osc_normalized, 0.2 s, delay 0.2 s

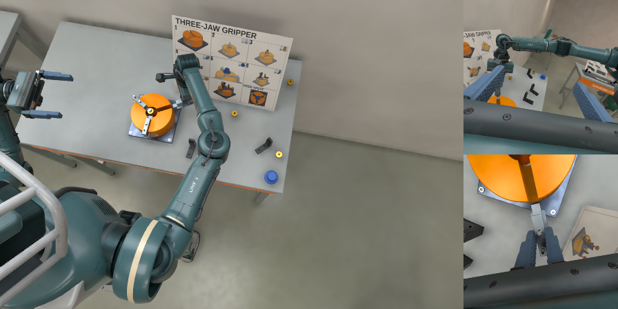R 578 -91 94, -13 19 -97, 85 53 -1, 16. L 393 160 362, 18 -98 -7, -98 -18 12, 110. Base. Camera 150 -385 1079, 25 7 -97, 23 -97 -1

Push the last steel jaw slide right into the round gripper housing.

[-0.017, 0.023, -0.003, 0.000, 0.000, 0.000, 1.00, 0.000, 0.000, 0.000, 0.000, 0.000, 0.000, -1.00, 0.000, 0.000, 0.000]
